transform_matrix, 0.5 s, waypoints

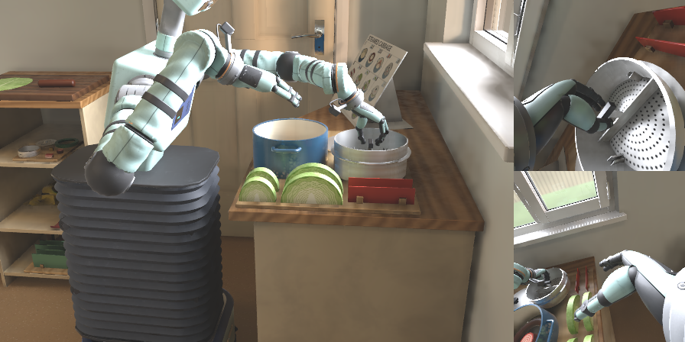R 442 -329 305, 28 77 -58, 89 -44 -15, 81, tips 13 -10 103, 18 89 104, 3 90 105. L 657 -26 101, 0 22 -98, -100 1 0, 24, tips 13 -21 104, 18 -58 106, 4 -58 105. Base. Camera 578 -1464 589, -15 92 -37, 99 15 -3
right matrix: 0.370 0.887 0.277 0.442 0.471 -0.436 0.767 -0.329 0.801 -0.154 -0.579 0.305; gripper: 0.081; thumb: 0.013 -0.010 0.103; index: 0.018 0.089 0.104; middle: 0.003 0.090 0.105
left matrix: -0.008 -1.000 0.003 0.657 -0.976 0.009 0.219 -0.026 -0.219 -0.001 -0.976 0.101; gripper: 0.024; thumb: 0.013 -0.021 0.104; index: 0.018 -0.058 0.106; middle: 0.004 -0.058 0.105
base: 0.000 0.000 0.000

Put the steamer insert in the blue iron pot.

right matrix: 0.370 0.887 0.277 0.442 0.471 -0.436 0.767 -0.329 0.801 -0.153 -0.579 0.305
left matrix: -0.009 -1.000 0.003 0.657 -0.976 0.009 0.218 -0.027 -0.218 -0.001 -0.976 0.098; gripper: 0.017; thumb: 0.013 -0.026 0.104; index: 0.018 -0.052 0.106; middle: 0.004 -0.053 0.105
base: 0.000 0.000 0.001
